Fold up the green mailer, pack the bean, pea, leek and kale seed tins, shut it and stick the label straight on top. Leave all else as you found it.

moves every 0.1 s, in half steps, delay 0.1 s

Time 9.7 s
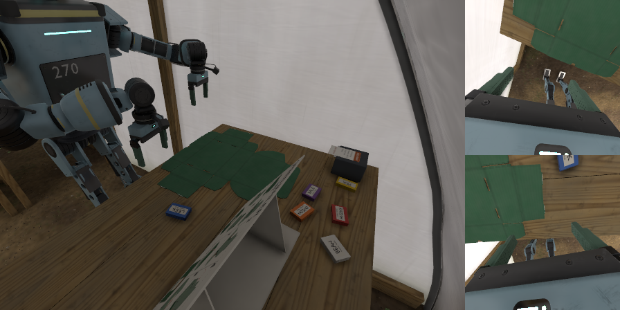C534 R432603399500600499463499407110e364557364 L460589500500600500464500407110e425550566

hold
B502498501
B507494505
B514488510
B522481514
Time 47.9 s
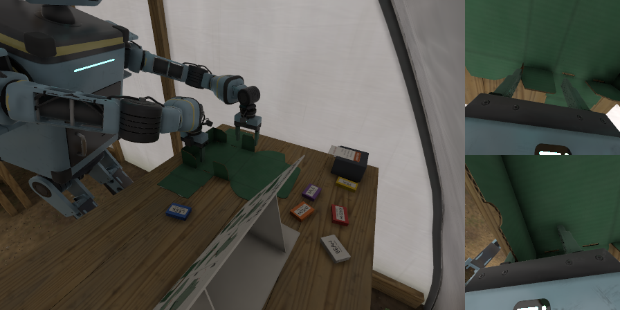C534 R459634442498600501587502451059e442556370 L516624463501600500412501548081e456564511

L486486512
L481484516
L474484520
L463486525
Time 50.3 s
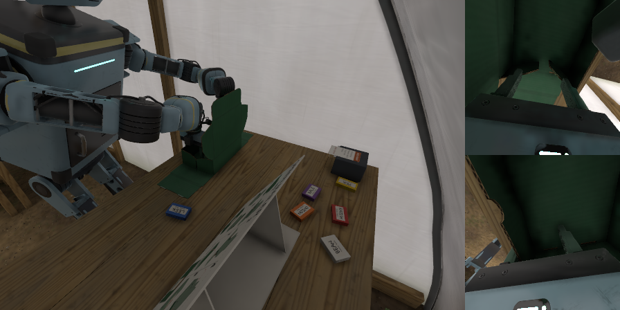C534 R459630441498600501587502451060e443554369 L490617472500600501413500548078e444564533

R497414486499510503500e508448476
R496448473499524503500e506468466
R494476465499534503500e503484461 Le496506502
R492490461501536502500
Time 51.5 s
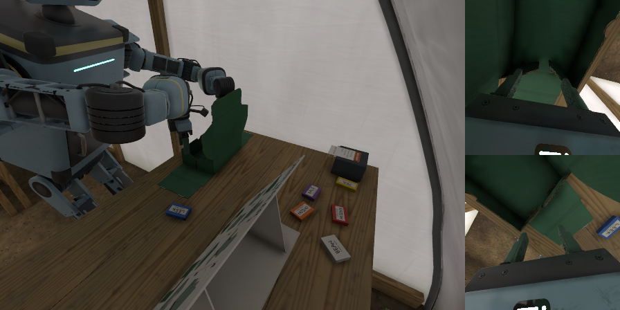C534 R453609419499600501539502408060e444540344 L490617472500600500413500548079e444563534

R487506455498538501500
R486508453500538500500
R482514449500538500500
R477520444498538501500
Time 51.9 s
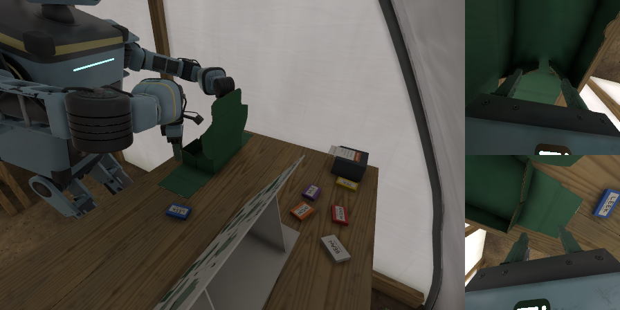C534 R450609409500600501511501401060e441540334 L490617472500600500413500548079e444563533

R472526443499538503500
R471528441498538501500e473510444
R471528441498538501500e471510445
R470528443498538501500e469512446
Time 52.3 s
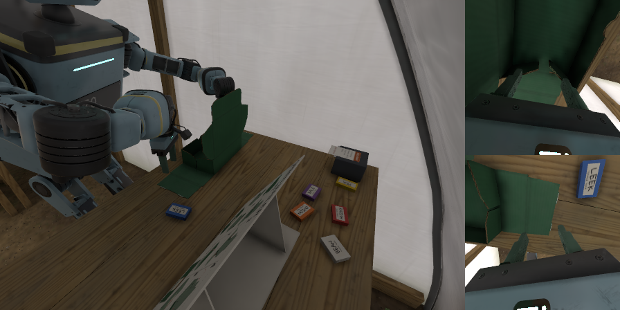C534 R443614397500600500482500402060e436543322 L490617472500600500413500548079e444563533

R472528447500536500500
R476524452500532500500
R485518465498522501500
R492512479498512501500
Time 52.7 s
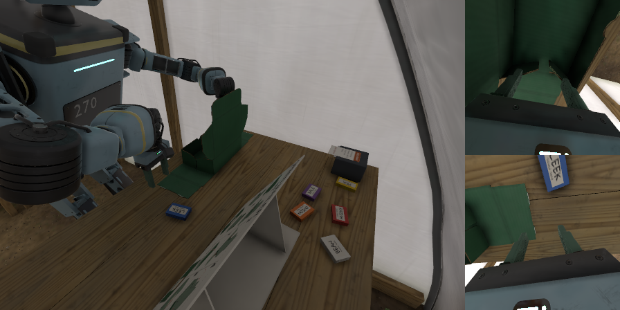C534 R437619385501600500457501410060e429546311 L490617472500600501413500548079e444563534

R498506492499506503500
R503502496
R504502498500500500500
hold
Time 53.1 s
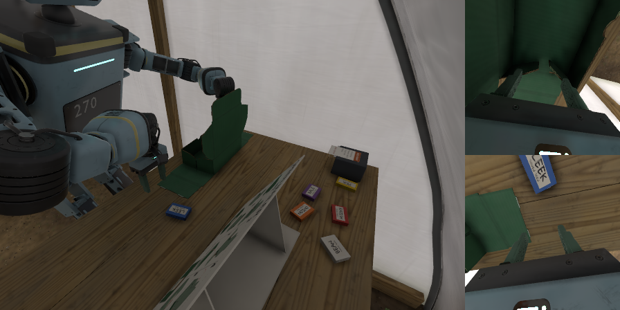C534 R435620382500600500451500413060e426547308 L490617472500600500413500548079e444563534

hold
hold
R518526491500500500490
R528552484
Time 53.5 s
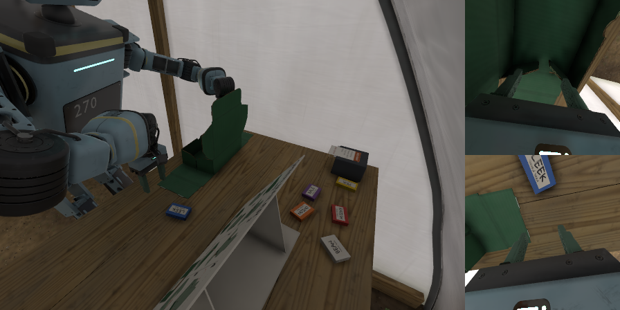C534 R435620382500600500452500413060e426547308 L490617472500600500413500548079e444563533

R521562488
R510556497e500524509
R508546507
R511532513
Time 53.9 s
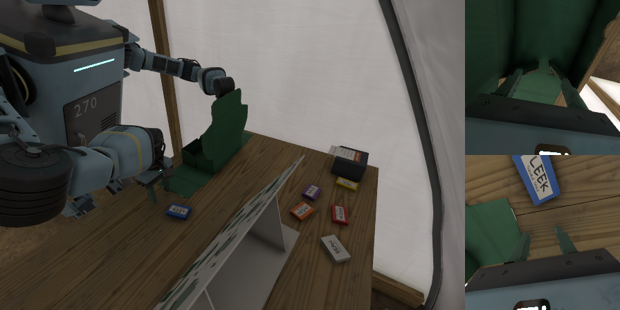C534 R438632380500600500451500413050e425552308 L490617472500600501413500548079e444563533

R512518514
R513504518
R513502518
R511498513
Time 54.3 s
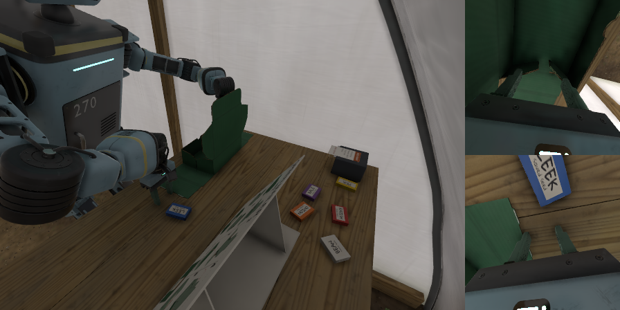C534 R440635383500600500452500413049e427555312 L490617472500600501413500548079e444563533

R509492509504500498500
R510484511509500496500
R512478514520500490500
R513476518530500485500
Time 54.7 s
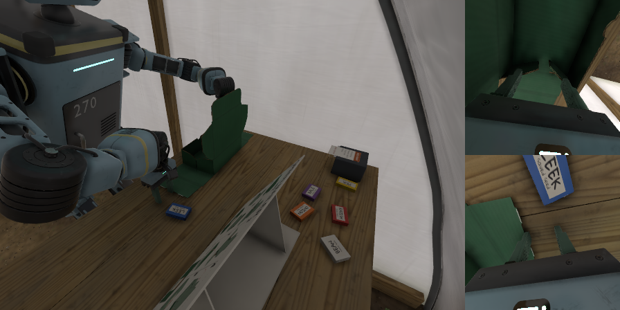C534 R440634383501600501451502413048e427554311 L490617472500600501413500548079e444563533

R519474524535500481500
R522476531535500481500e464502462
R527488542537500480500e470512475
R534502550537500480500
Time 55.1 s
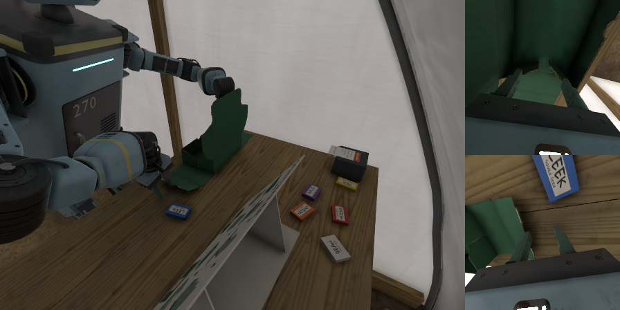C534 R442629385512597522453525416046e419554302 L490617472500600501413500549079e444563533

R535506557535500481500
R533502553533500481500
R531492549533500481500
R532486551535500481500
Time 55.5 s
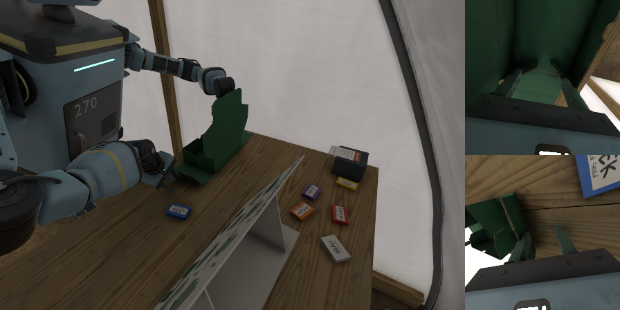C534 R448629396525585545458552425048e414561300 L490617473500600501413500548081e444563533

R536482556533500481500
R533480553533500481500
R533478553533500481500e487540513
R532480551531500482500e489544519
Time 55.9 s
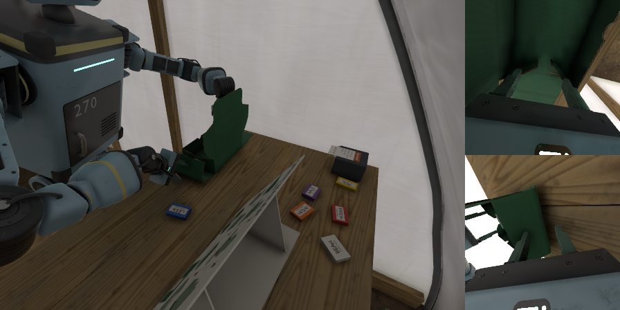C534 R454625407536568564467574441050e410569301 L490617473500600501413500548082e444563533

R533482548523502484500e492548524
R530488543511506490500e500544531
R528490535492510497500e523522538
R525492528476514505500
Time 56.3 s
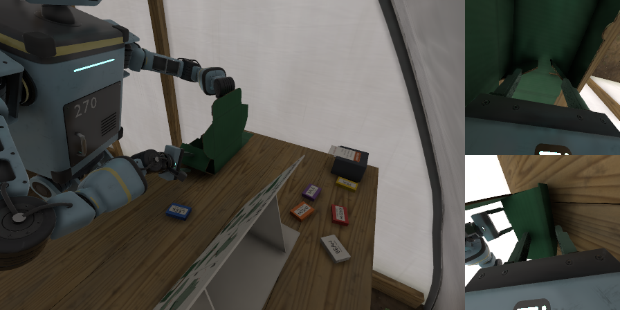C534 R459620417544551574475586455050e409578306 L490617473500600501412500548080e444563533

R525494523466514508500
R521496521464512509500
R520500517464512509500
R518504514463512507500e557476561
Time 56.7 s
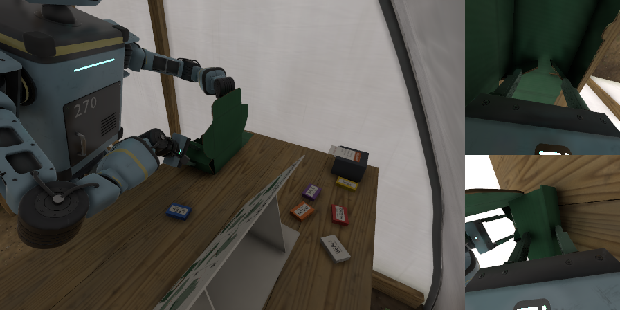C534 R464618422548566557467574441051e419577316 L490617473500600501412500548080e444563533

R516506510463510507500e553474563
R515508508463510507500e547476564
R514510506462510505500e542480566
R513512505462508503500e538480568
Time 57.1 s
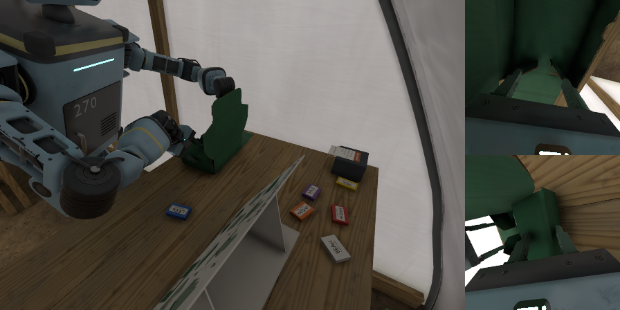C534 R466618425549580534459555427051e430572330 L490617473500600501412500548080e444563533

R513512503463508502500e533480566
R512512501464506504500e526480567
R512514501464504504500e522482567
R511514504464504504500
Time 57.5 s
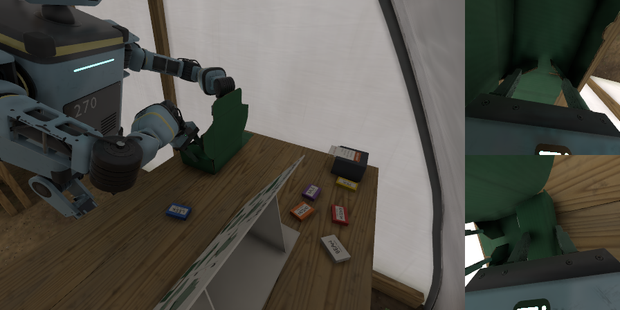C534 R468619426548588506454531417051e438567347 L490617473500600501412500548081e444563533

R511512504464504504500
R511510504469502504500
R511508504481500503500
hold
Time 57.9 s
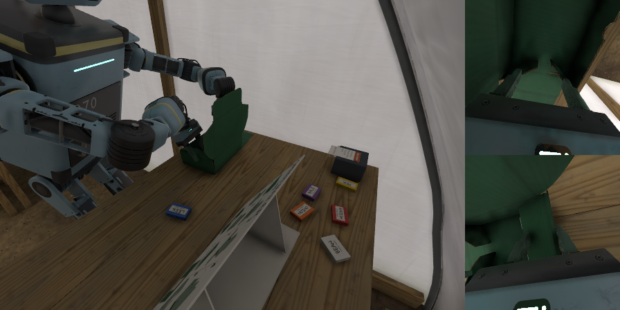C534 R469620426546588486451511413052e440565358 L490617473500600501412500548081e444563533

hold
R498510487489500501460
R490516476480500501460
R487518473482500500460
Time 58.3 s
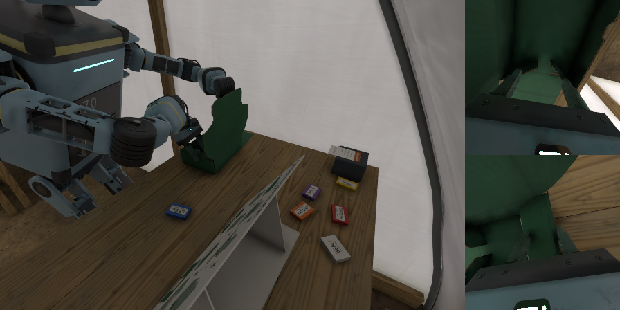C534 R469621426546587481451507413052e440565360 L490617473500600501412500548081e444563533

R489516474487500497469
R497516479491500495500
R501514484491502495500
R504524485492502497500e498502505
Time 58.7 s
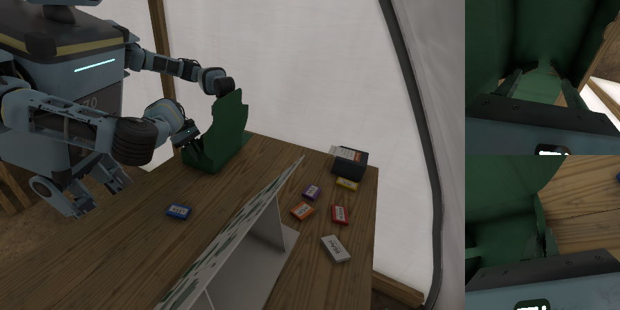C534 R467622423550583475452502412013e440565361 L490617472500600500412500548080e444563533

R505534484493502499500e497504504
R508542485494502501495
R508544485
R509548487497500504504
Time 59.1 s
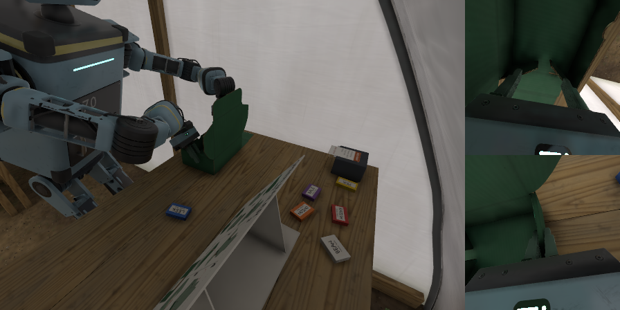C534 R467625423552580472451501413009e439566363 L490617472500600501412500548080e444563533

R507550488500500504506
R507548488
R509542487499500503500
R511544486
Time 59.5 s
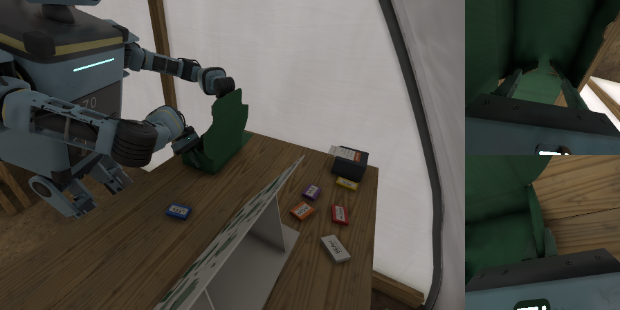C534 R467630422551581472451501413010e438568363 L490617472500600501412500548080e444563533

R513544485496500497504
R513542485
R513542485
hold
hold
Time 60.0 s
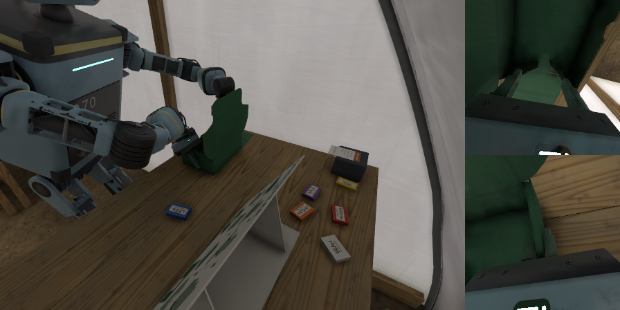C534 R467631422549583473451501413009e438569362 L490617472500600501412500548080e444563533

R513544485
R513546485
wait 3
R513534485494500492510
R511524486492498493504
R511512486e503496501
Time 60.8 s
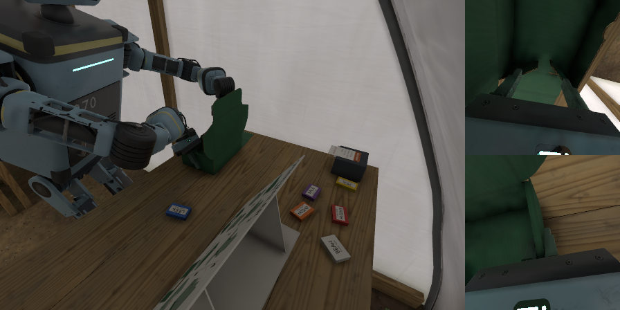C534 R467631422549583473451501413016e438569362 L490617472500600501412500548080e444563533

R509502487494500492500e504490500
R507494488
R506488490496500496500
R504492494
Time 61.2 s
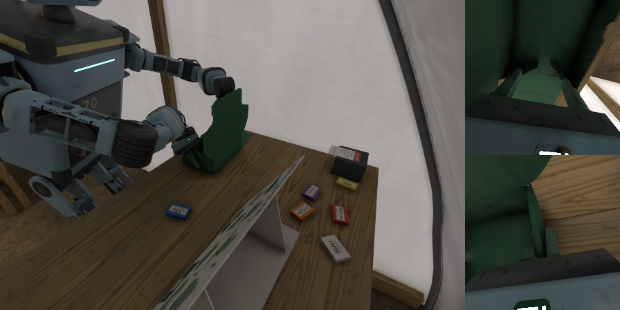C534 R467629422551582472451501413014e439568362 L490617472500600501412500548080e444563533

hold
hold
R501504497498500501494
hold
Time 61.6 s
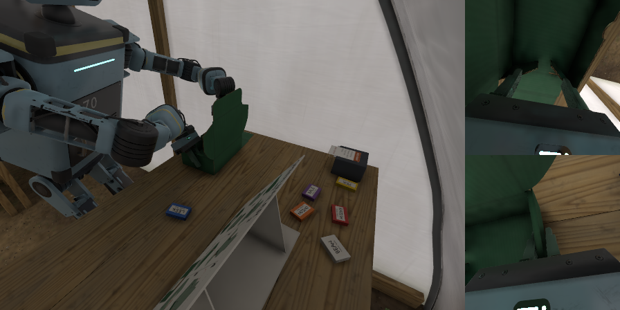C534 R468628421552581471451500413014e439567362 L490617472500600501412500548080e444563533

R500504496
R500504496498500501497
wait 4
R500506496
R500518496
R502532495
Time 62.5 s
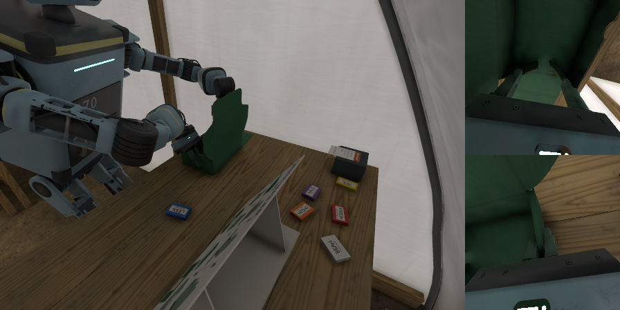C534 R468628422552581471451500413009e439567362 L490617472500600500412500548080e444563533

R503544492
R505546491501498502505
R505546491
R506546490
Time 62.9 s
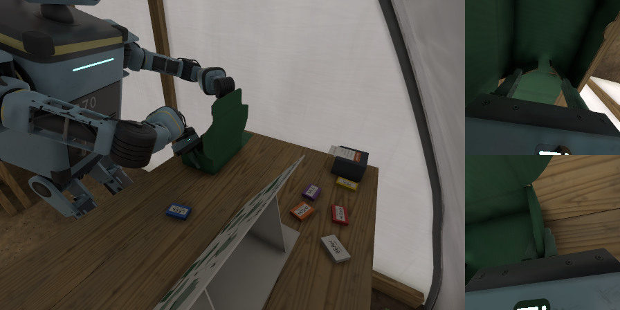C534 R468630422550582472451500413010e438568362 L490617472500600501412500548080e444563533

R508544489
R510544488
R510542488
hold
hold
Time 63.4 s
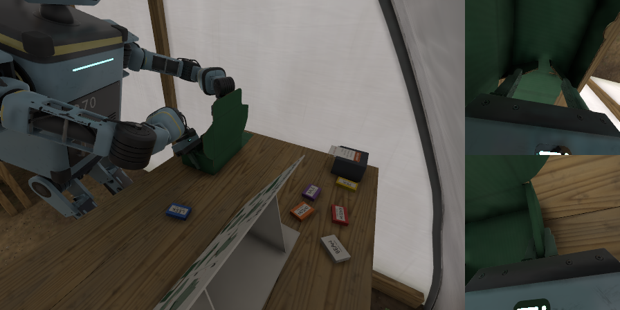C534 R467631422549583473451501413009e438569362 L490617472500600501412500548080e444563533

R510544488
R510546488
hold
hold
hold
R512544488492498493508
hold
R512544488
hold
R512544488
R512546488
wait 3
R509536487490502494500
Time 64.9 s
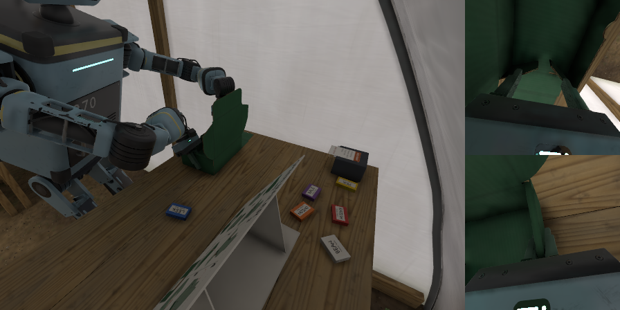C534 R467631422548584474451501413010e438569362 L490617472500600501412500548080e444563533

R507526488488502495500e498502514
R507516488487504495500
R505508488486506494500
R504500489485506496500
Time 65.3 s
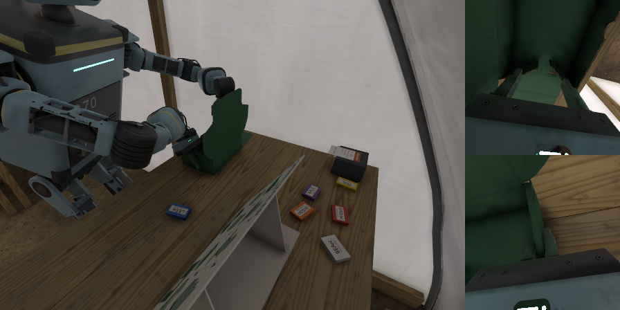C534 R467631422548583472451500413010e438568362 L490617472500600501412500548080e444563533

R502494490486508498508
R500496491
R501500493491504500508
R501504493494504501500
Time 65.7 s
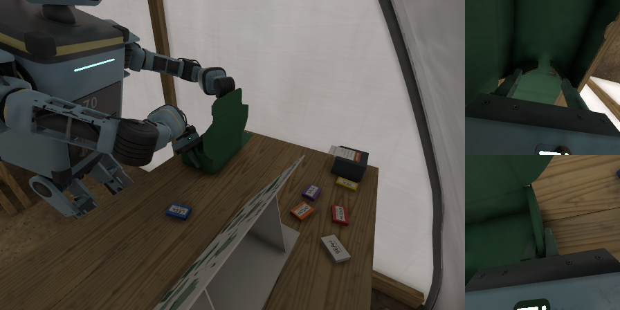C534 R467629421549581468449496414012e439568364 L490617472500600500413500548080e444563533

R501504493496504502508
hold
hold
R501504493496502502490
hold
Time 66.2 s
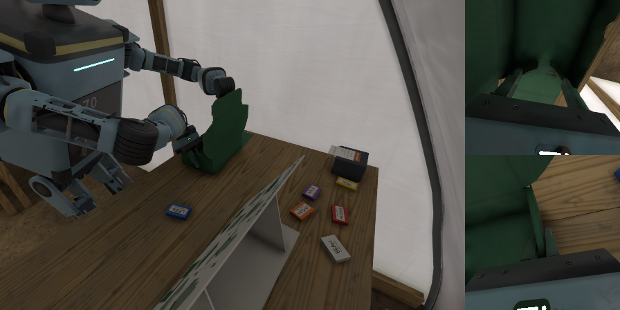C534 R467629421548581467448496415012e438568365 L490617472500600500413500548080e444563533

hold
R500506491495504503496
hold
hold
R500510491
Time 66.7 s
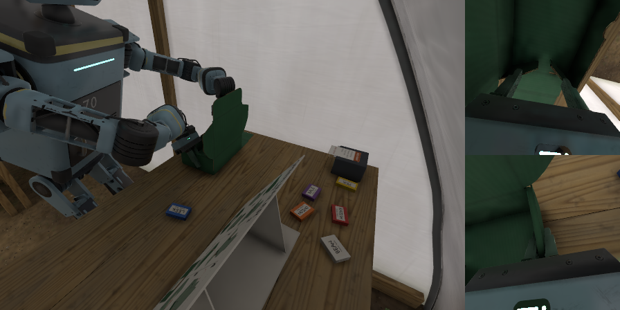C534 R467629422549581469449498414010e438568364 L490617472500600500413500549080e444563533

R501518488
R500526487
R499532485
R498540483
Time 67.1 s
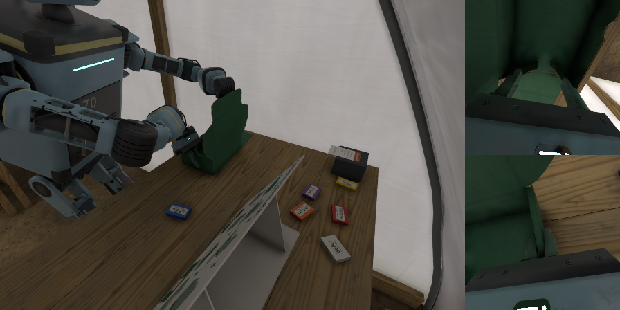C534 R467630422550581469449498414010e438568364 L490617472500600500413500549080e444562533

R498546483
R497548481
R498550479
R498550479
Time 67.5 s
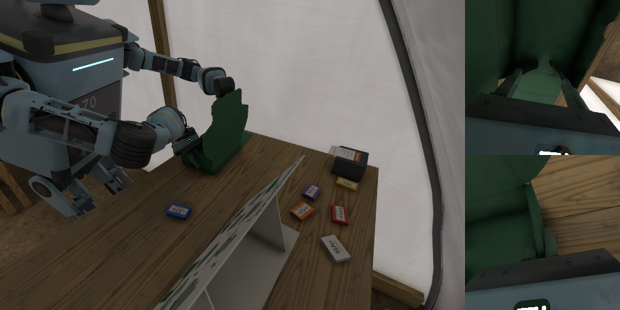C534 R467631422548582471449499414010e438569363 L490617472500600500413500549080e444562533

R500548478
R500548478486504498500
Re495512513
hold
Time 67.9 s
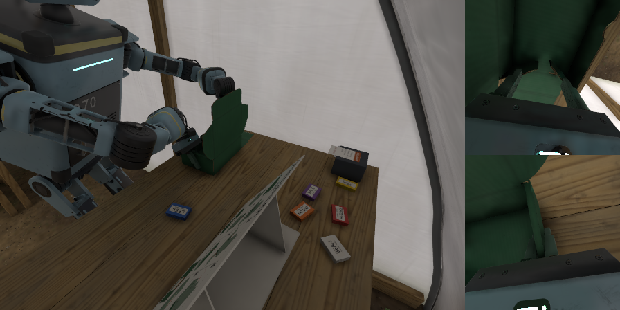C534 R467631422547583471449499414010e438570363 L490617472500600500413500549080e444563533

hold
hold
R500546478486504498509
hold
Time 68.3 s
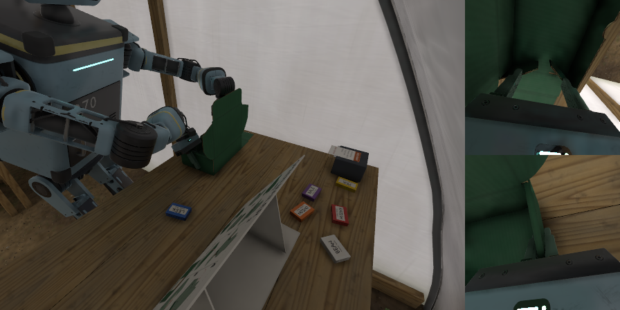C534 R467631422547583471449499414010e438569363 L490617472500600500413500549080e444563533

R503544479487504495509
R503544479
R503544479
hold
hold
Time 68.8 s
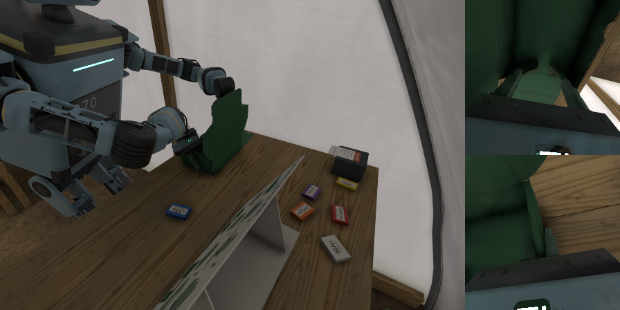C534 R466632422546584470449498414012e438569363 L490617472500600500413500549080e444563533

R503546479
hold
hold
hold
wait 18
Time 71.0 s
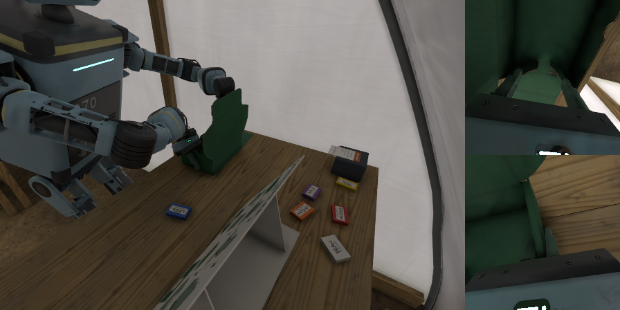C534 R466632422546584471449498414012e438569363 L490617472500600500413500548080e444563533

hold
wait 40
R504542480486502494510
R505530484
R508516489489500492500
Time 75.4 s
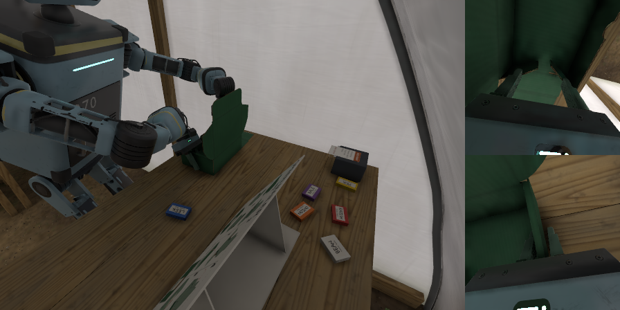C534 R466631421545584469449496414022e438569363 L490617472500600500412500548080e444563533

R511504495
R513496498
R511498499
hold
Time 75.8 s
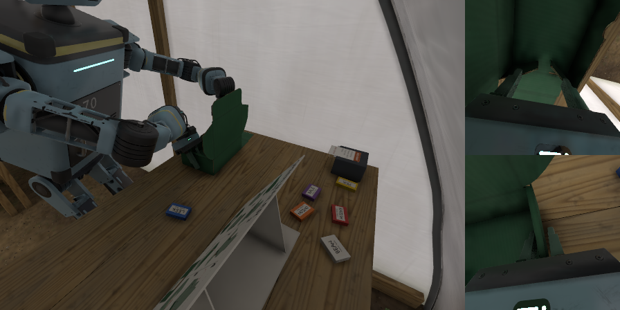C534 R467630421547582468449496414023e438569364 L490617472500600501412500548080e444563533

R503516496
R502528495499500498500
R501538493
R499544489e496514500
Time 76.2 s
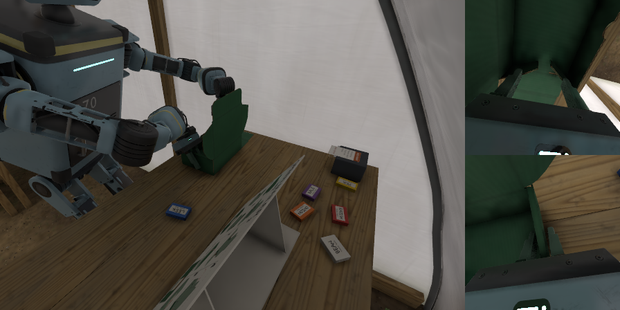C534 R468630421549581468449497414023e438569364 L490617472500600500412500548080e444563533

R498546487
R500546487
R499544485490502498500
R499542480487502497500
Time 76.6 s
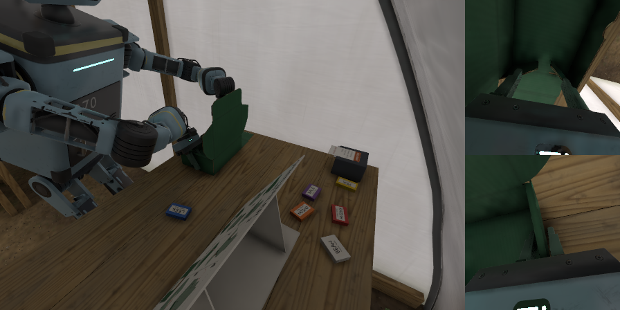C534 R467631422546584470449497414023e438569364 L490617472500600500412500548080e444563533

R499542480487504495500
R498542479484506495500
R497540477484506495500
R497540475482506495500
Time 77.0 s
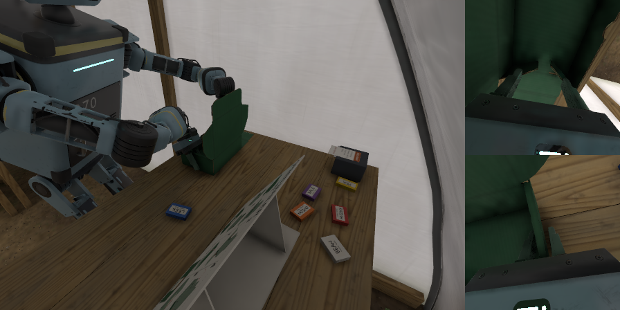C534 R467632421544584468448495415025e438569364 L490617472500600500412500548080e444563533

R496540473480508496507
R495540471480508496500
R494540470479510497500
R494540470477510498500
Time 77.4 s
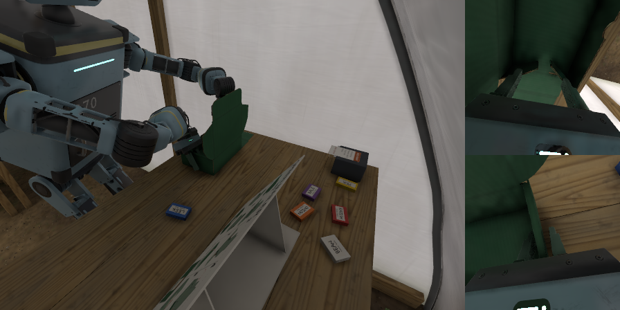C534 R466631421543584466447493416027e438569365 L490617472500600500412500548080e444563533

hold
R495540471
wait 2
R500528482488502493490
R505514493495496489500
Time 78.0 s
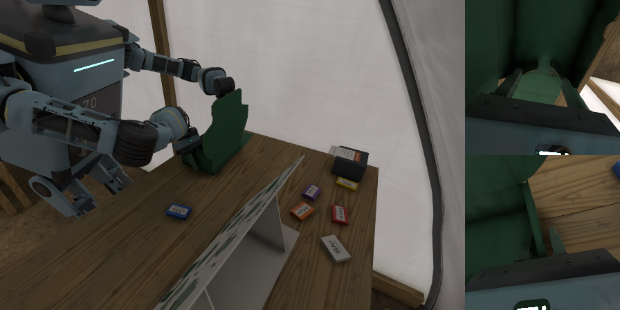C534 R466631421542584465446492416028e438569365 L490617472500600500412500548080e444563533

R510502497498494487491
R510494502501492488500
R507496501504496503500e504488489
R503500501510498520500e504490480
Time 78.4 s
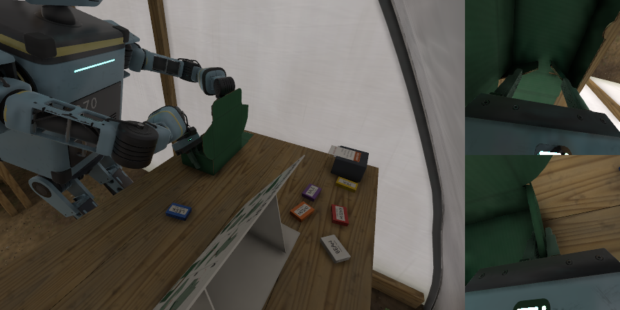C534 R467630422547583470449498414014e438569363 L490617472500600500412500548080e444563533

R501502502517500530500
R499504503518500531500
R499504503512500525500
R499506503508500516500
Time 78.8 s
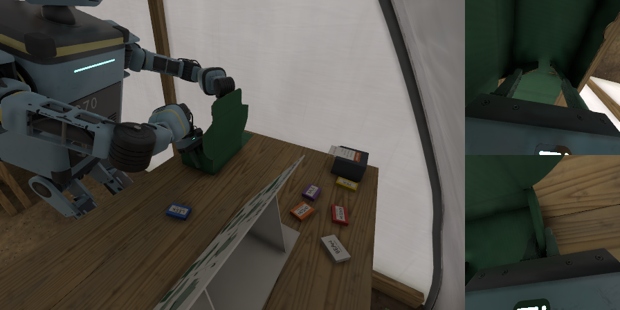C534 R467630422531593480450498413013e439568358 L490617472500600501412500548080e444563533

R501504502504500509500
R503504501503500505500
hold
hold
